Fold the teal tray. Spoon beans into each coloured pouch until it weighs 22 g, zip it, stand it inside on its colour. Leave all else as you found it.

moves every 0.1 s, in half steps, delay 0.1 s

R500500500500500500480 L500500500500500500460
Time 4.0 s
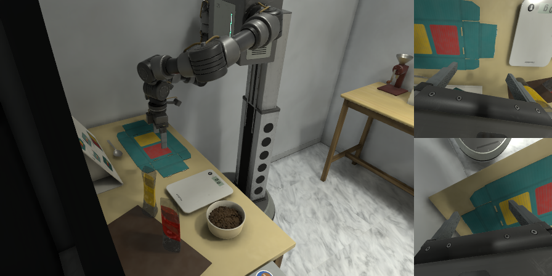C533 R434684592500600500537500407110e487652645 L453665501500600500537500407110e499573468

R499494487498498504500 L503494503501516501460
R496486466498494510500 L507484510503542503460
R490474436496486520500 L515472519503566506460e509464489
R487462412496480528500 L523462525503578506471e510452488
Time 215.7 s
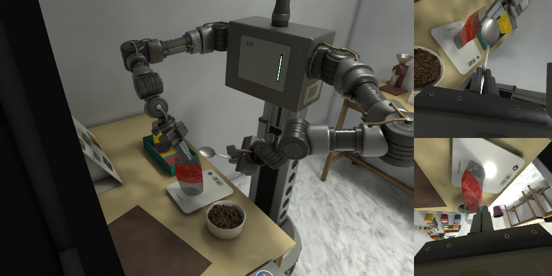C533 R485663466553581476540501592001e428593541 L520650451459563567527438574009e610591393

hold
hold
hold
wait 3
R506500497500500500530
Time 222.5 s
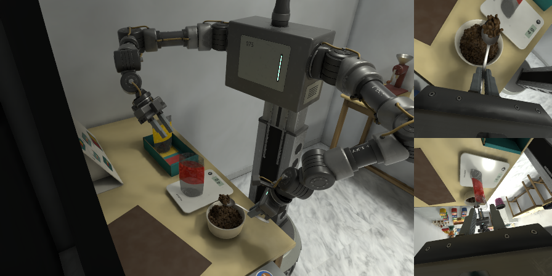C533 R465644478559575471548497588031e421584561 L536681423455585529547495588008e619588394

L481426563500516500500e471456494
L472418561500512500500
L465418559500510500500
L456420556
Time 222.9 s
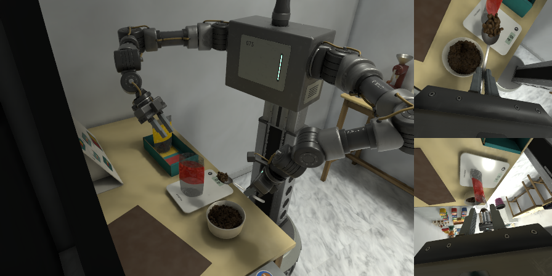C533 R465644478559575471548497588031e421584561 L532668435458584533556496582008e614581393

L449422554500504500500
R500498500 L439432552
L432444551e416456512
L431462546501498499500e417466513
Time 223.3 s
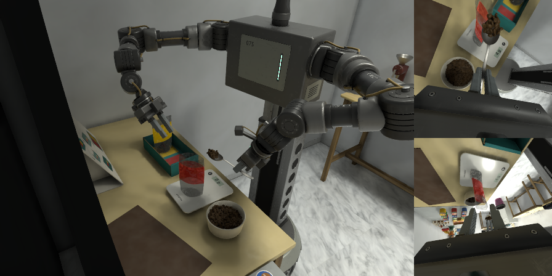C533 R465644478559576471548497588031e421584561 L523653445459584535559496581008e602572394

L437480538501496499500e424480515
L452498527503496500500e444500510
L471514518504496499500
L488532511510494496500
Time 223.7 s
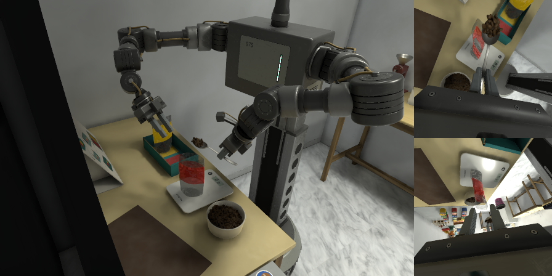C533 R465644478559575471548497588031e421584561 L510648453459585535557494582008e587567396

L499540511517492490500
L505534514529490482500
L508518517538488473500
L508504517544488471500
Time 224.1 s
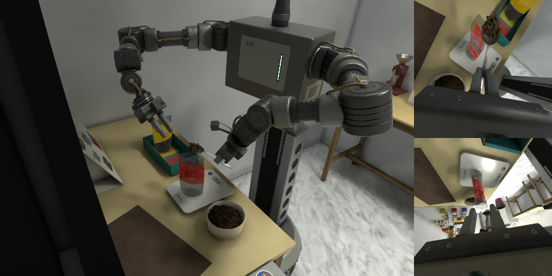C533 R465644478559576471548497588031e421584561 L509655456463583542552481583008e584574396

L508498517544488471500
L505496514545488472500
L504494513547488474500
L502494511549486474500e507540499
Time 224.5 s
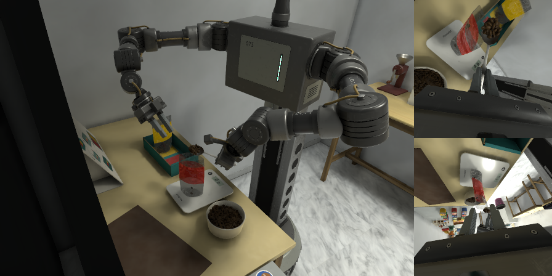C533 R465644478559575471548497588031e421584561 L510655459475573563538448576008e584581396

L501496510549486477500e510550499
L500496508549486480500e514558501
L500498508552486483500
L500496506552486485500
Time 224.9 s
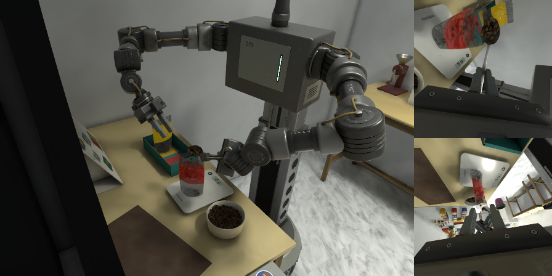C533 R465644478559575471548497588031e421584561 L510655461478552582521420556008e586590396

L500498506553484487500
L498498504552484488500
L498498504553484490500
L500498503549486491500
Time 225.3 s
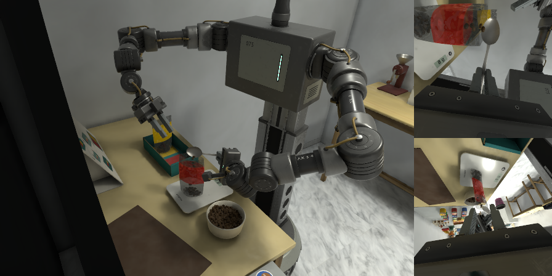C533 R465644478559575471548497588031e421584561 L510654462473523594508404526008e592606397

L499498501541488492500
L500498500526492496500
hold
hold
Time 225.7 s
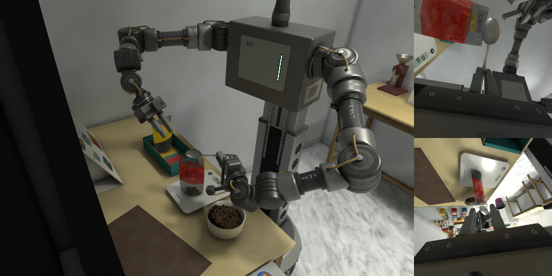C533 R465644478559575471548497588031e421584561 L510654462466498594502400499008e597620402

hold
hold
hold
hold
L499480499486504502500
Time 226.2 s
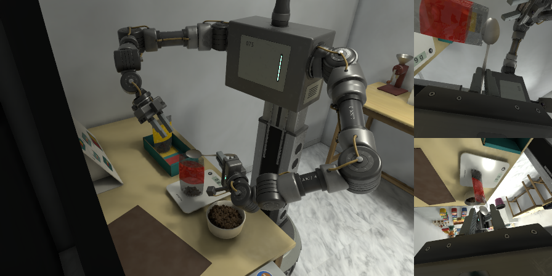C533 R465644478559575471548497588031e421584561 L510654462465497594502400498008e597620402

L499458499470510506500
L500440494456516508500
L505440490452518506500
L514452474448518499500
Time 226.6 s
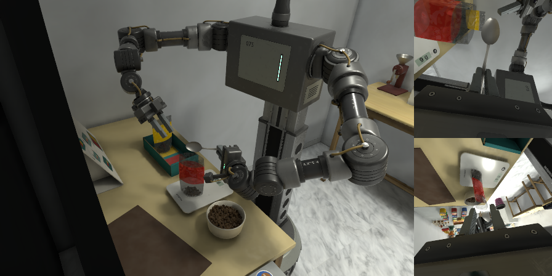C533 R465644478559575471548497588031e421584561 L510645462472516595506402519008e595609398

L529472457447518489500
L544490438439522483500
L553502427432526481500
L556514419427530480500
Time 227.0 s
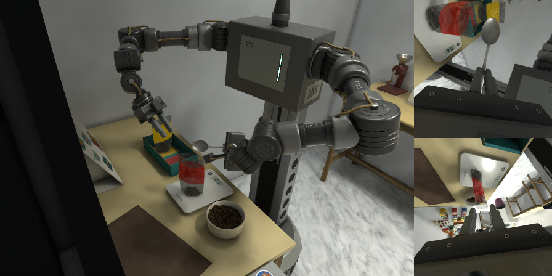C533 R465644478559575471548497588031e421584561 L516641452487553584504416554008e591584394

L558524418427532480500e439372534
L558538415429534481500
L559550411427538482500
L561566409429540484500e432466535
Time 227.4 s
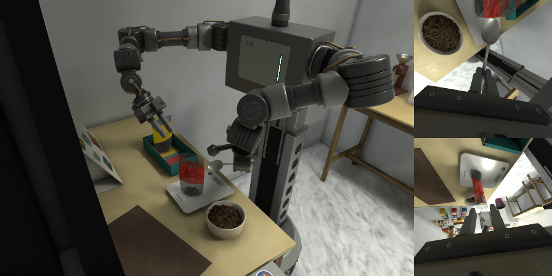C533 R465644478559575471548497588031e421584561 L528646436510586549511450586008e581559399

L557572411431542484500e434496528
L548572422443540485500
L537568437454534488500
L523570454472520493500
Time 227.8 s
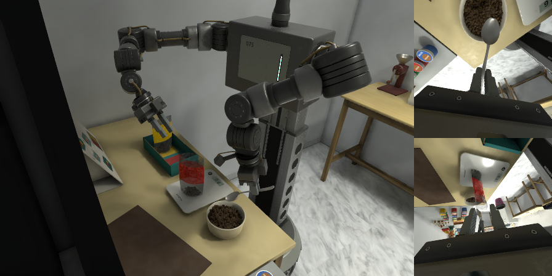C533 R465644478559575471548497588031e421584561 L538659419527596504532487594008e569555405

L510572469487510498500
L501570480e488562492
L496564487e499564487
L490554495501500504500e502556490
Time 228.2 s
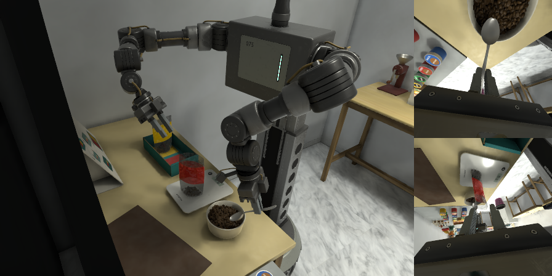C533 R465644478559575471548497588031e421584561 L540673413529595494538494592008e564564405

L486544505503500506500
L481538509504500507500
L480534510502500509500
L475534512505500514500e513536491
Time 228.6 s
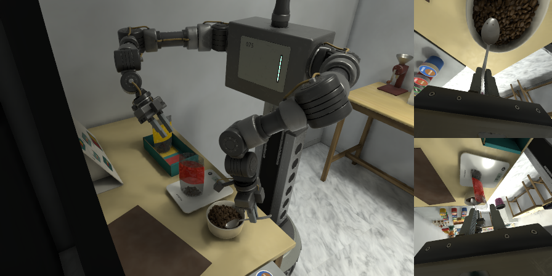C533 R465644478559575471548497588031e421585561 L537681414526596496538494592008e563573404

L472532514509500522500e535538479
L475528512514500530500e564538466
L478522512519500539500e587528464
L487512506522500545500e612526460
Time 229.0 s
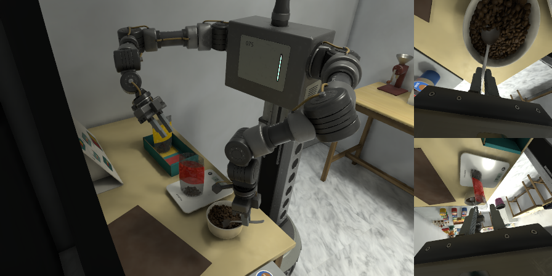C533 R465644478559575471548497588031e421584561 L532687416510599502540494592008e569580401

L497502503522498548500
L507498502523498549500
L513494502522500551500
L518494505522500551500
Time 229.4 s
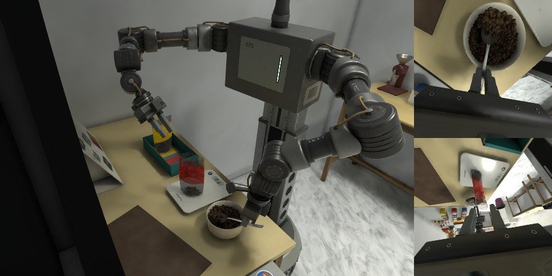C533 R465644478559575471548497588031e421585561 L531688417478596517541493591008e593586394

L522492510520500546500
L521480508514500530500
L515468505
L507472502
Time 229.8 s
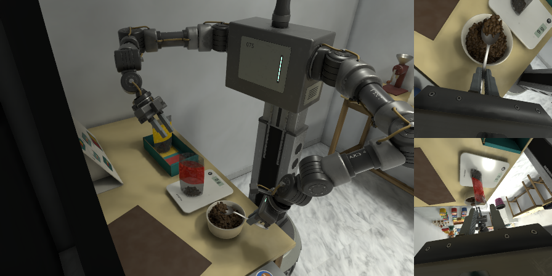C533 R465644478559576471548497588031e421585561 L535685418455585527543494590008e618592394

hold
hold
hold
hold
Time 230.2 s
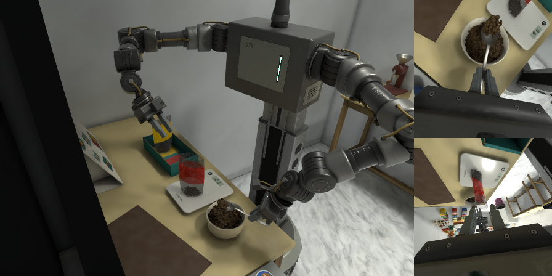C533 R465644478559575471548497588031e421585561 L536683418455585527543494590008e620590394

hold
L501496513501504501500
L501490528501510501500
L499478544500514500500e490486498
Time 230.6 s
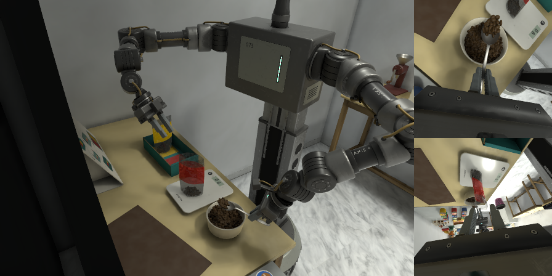C533 R465644478559575471548497588031e421585561 L536683419455585528544494589009e620590394

L496462555500516500500e483472496
L489442562500516500500e478468496
L481428563500516500500e475460496
L470418559500512500500
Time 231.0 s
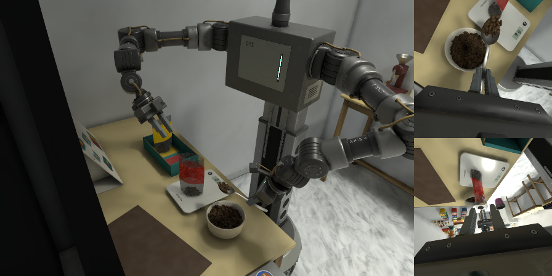C533 R465644478559575471548497588031e421584561 L535674430458585532553494584009e617586394

L463418558500510500500
L456420556
L449424554501504499500
L441432554
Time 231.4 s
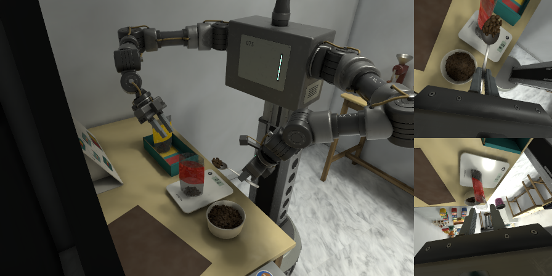C533 R465644478559575471548497588031e421584561 L527658441460585534558494581009e609577393

L431442552e419456509
L431462546501498501500e420468513
L437480538501496501500
L452500527501494501500
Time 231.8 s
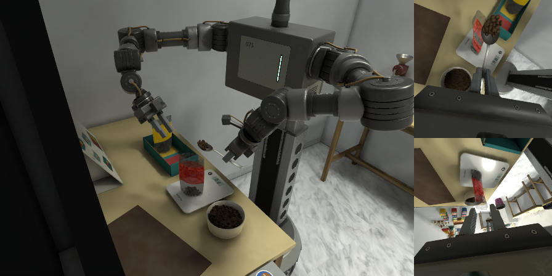C533 R465644478559575471548497588031e421585561 L514649451460585535558494581009e593569395

L468514518504496499500
L487530512510496493500
L498538510517494490500
L506534513528490480500
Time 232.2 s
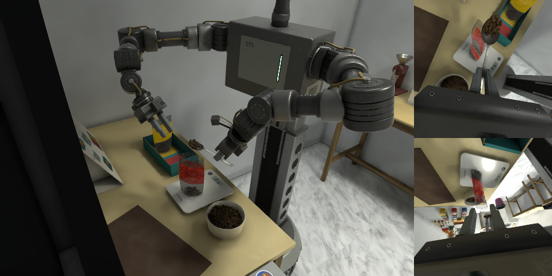C533 R465644478559575471548497588031e421584561 L509652455462584538555488583009e584571396

L508520517537486475500
L508506520544486471500
L506500519545488470500
L505494514545488472500
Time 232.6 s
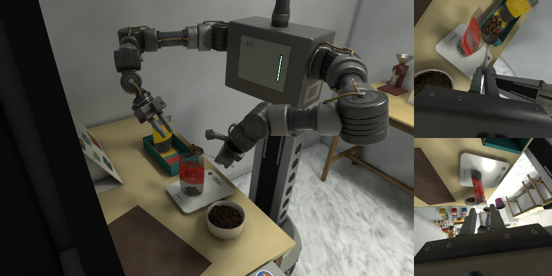C533 R465644478559575471548497588031e421585561 L510656458472578556543458580009e584578396

L504494513547488474500
L502494511548488475500e504542499
L501494510549488477500
L500494508550486481500
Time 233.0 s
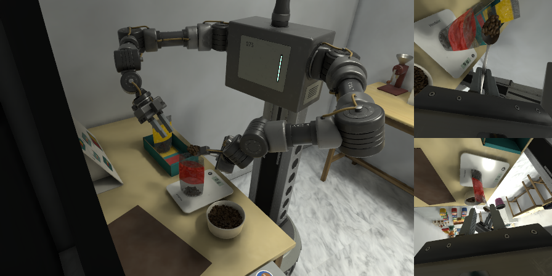C533 R465644478559575471548497588031e421584561 L510655460480561577527428564009e584586396

L501498507552484483500
L500500506552484485500
L500498506552484485500
L498498504552484488500
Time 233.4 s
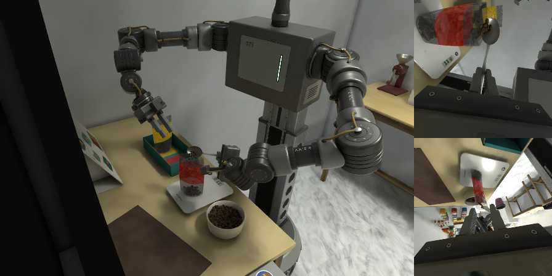C533 R465644478559575471548497588031e421584561 L510654462477534591512408537009e588599396

L498498504553484490500
L499498501549486491500
L499498501541488492500
L500498500526492496500
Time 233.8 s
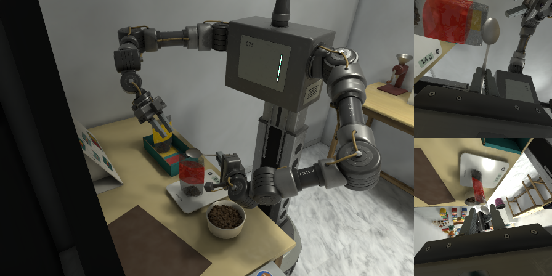C533 R465644478559575471548497588031e421584561 L510654462469504595503400505009e594616400

hold
hold
hold
hold
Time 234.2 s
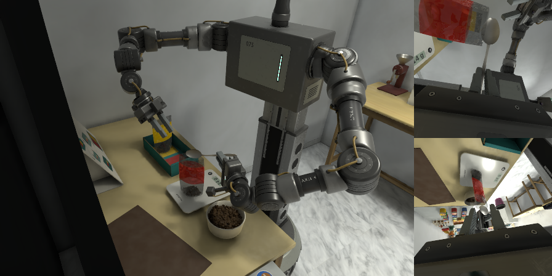C533 R465644478559575471548497588031e421584561 L510654462466497594501400497009e597621402

hold
hold
hold
hold
L499480499486504502500
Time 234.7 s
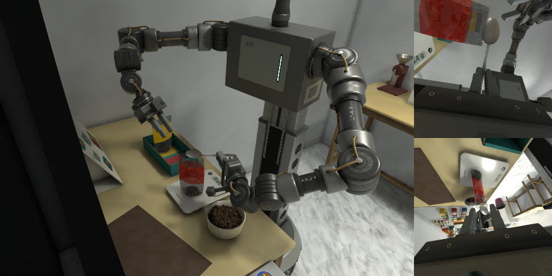C533 R465644478559575471548497588031e421584561 L510654462466497594501400497009e597621402

L500462497473510506500
L500442494459514508500
L503442492453514508500
L512450478450516502500
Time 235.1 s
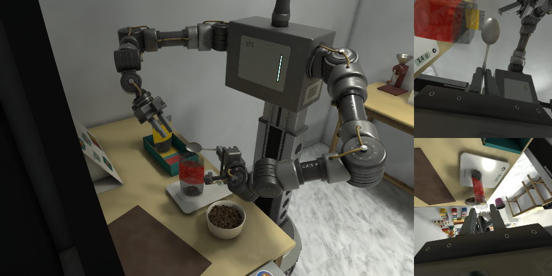C533 R465644478559575471548497588031e421584561 L510646462472514595505401516009e595611398

L524470464451516493500
L536486448446520485500
L547496436437524481500
L553506425430528480500
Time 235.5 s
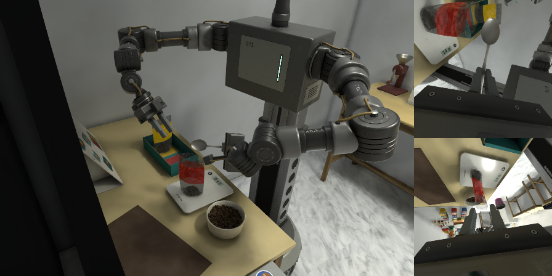C533 R465644478559575471548497588031e421584561 L515641454485549586504413550009e592588394

L553518422429530481500e446370524
L556530419430532483500e443388533
L556542416433534483500
L558556415433538483500
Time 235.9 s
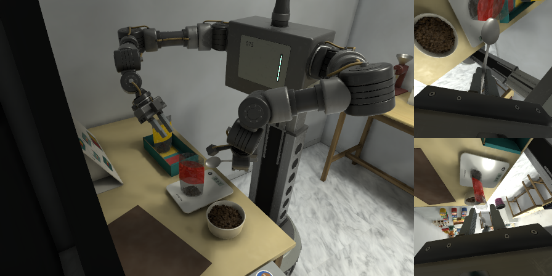C533 R465644478559575471548497588031e421584561 L526645438507583555509444583009e583563398

L555564415433540483500
L551568419438540486500
L546570429445536487500
L536566451462528491500
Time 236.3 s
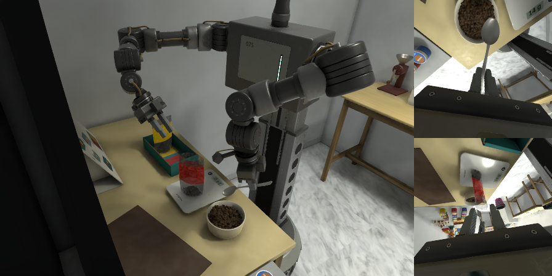C533 R465644478559575471548497588031e421585561 L537657422526596511528481594009e571555404

L527562476478516493500
L521564497490508498500e485560492
L517566509e496564487
L509560513
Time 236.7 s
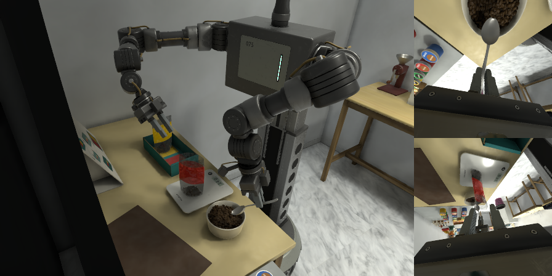C533 R465644478559575471548497588031e421584561 L542669417530595494538494592009e565561406

L499552511501500504500
L488542511
L484536509503500506500
L481534509504500507500e505538493
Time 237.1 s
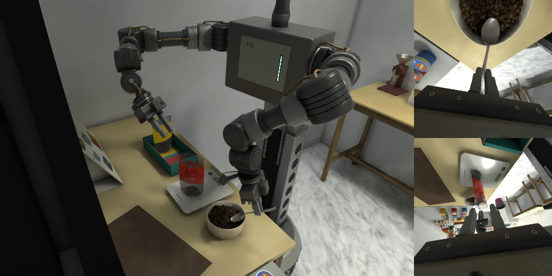C533 R465644478559575471548497588031e421585561 L541679419528596495538494592009e564571404

L480532510505500512500e518542487
L475532512508500517500e528540483
L473528511512500525500e541528479
L477522513517500533500
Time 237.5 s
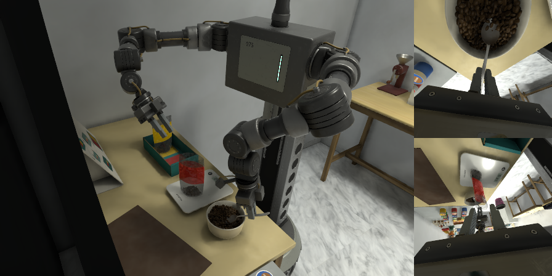C533 R465644478559575471548497588031e421585561 L537686421519598499538494592009e566578403

L483514510518500540500
L493508504520500546500
L500502500522500548500
L506498495520500546500
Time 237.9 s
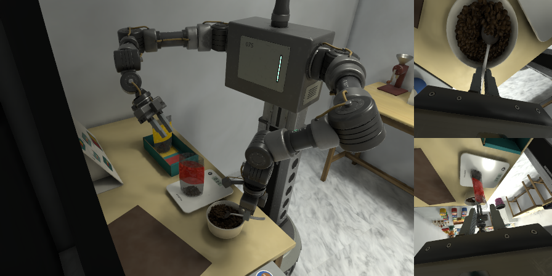C533 R465644478559575471548497588031e421585561 L534688423492599511540493591008e582583396

L506496489520500546500
L506494483520500546500
L505490479521500543500
L507480480513500529500
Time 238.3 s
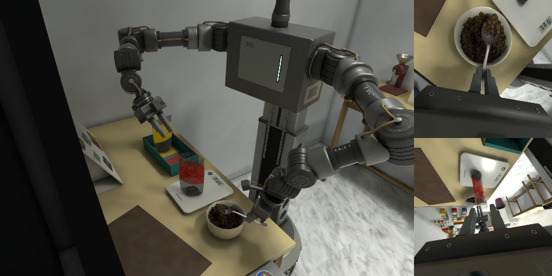C533 R465644478559575471548497588031e421585561 L535688420462589524543493590008e609590393

L506470486e538488503
L502474496e511482501
Le499486499
hold
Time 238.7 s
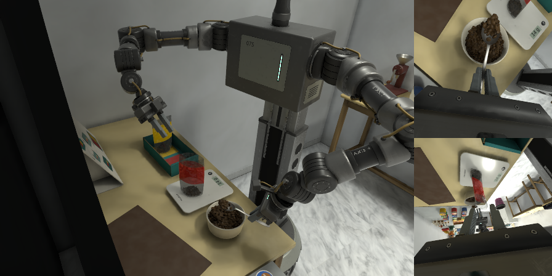C533 R465644478559575471548497588031e421584561 L536683418455585528543494590008e619589394

hold
L501498499
hold
hold
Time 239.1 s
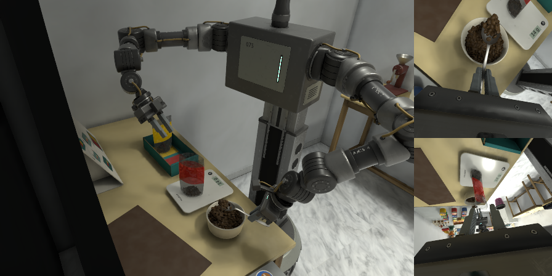C533 R465644478559576471548497588031e421585561 L536683418455585528543494590008e619589394

hold
L501496513500504500500
L502492526500508500500
L501478543500514500500
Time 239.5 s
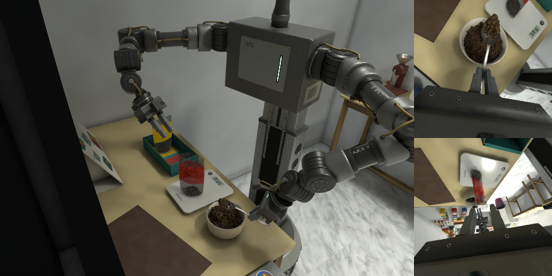C533 R465644478559575471548497588031e421585561 L536683420455585528545494589008e619589394

L496462555500516500500
L489442562500518500500
L479426563500516500500
L472418561501514499500
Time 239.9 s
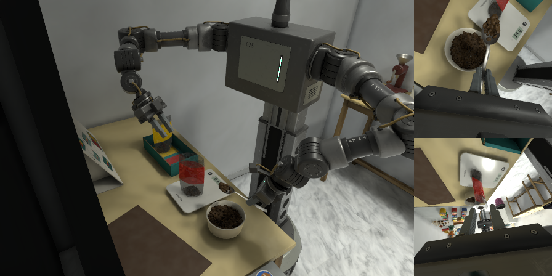C533 R465644478559575471548497588031e421585561 L535674430458585533554494584008e617585394

L465416559501510499500
L458420555
L451424553500504500500e436448504
L439432552501502501500e426452508
